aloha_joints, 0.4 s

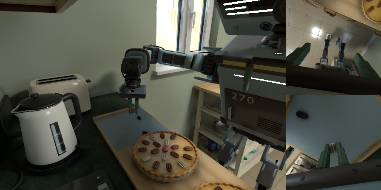R joints 132 60 -105 101 98 -89 -4, 500 -352 73, 0 -1 -100, 69 -72 1, 17. L joints 146 28 -81 115 -56 98 -88, 339 82 251, 0 0 -100, 0 -100 0, 110. Torso joints 420. Base. Camera 875 185 413, -58 -73 -37, -78 63 -1
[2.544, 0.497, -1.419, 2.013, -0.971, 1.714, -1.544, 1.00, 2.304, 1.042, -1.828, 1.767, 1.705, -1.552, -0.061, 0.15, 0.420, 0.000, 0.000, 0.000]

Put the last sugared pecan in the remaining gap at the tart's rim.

[2.543, 0.498, -1.419, 2.014, -0.972, 1.713, -1.544, 1.00, 2.309, 0.856, -1.819, 1.838, 1.752, -1.515, 0.491, 0.00, 0.420, 0.000, 0.000, 0.000]
